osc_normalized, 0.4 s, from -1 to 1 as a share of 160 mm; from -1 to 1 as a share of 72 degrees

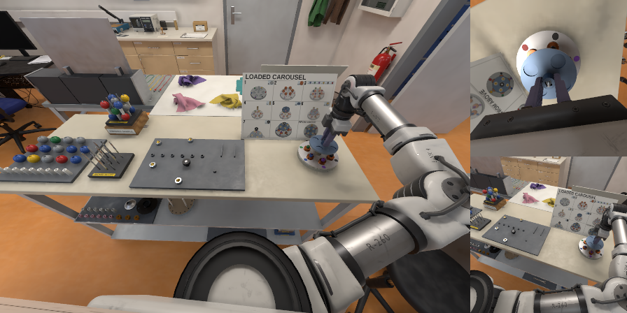R 748 -324 104, 0 0 -100, -100 4 0, 23. Base. Camera 248 6 544, 66 5 -75, 8 -100 0

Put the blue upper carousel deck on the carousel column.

[0.002, 0.000, -0.024, 0.000, 0.000, 0.000, 0.31, 0.000, 0.000, 0.000]
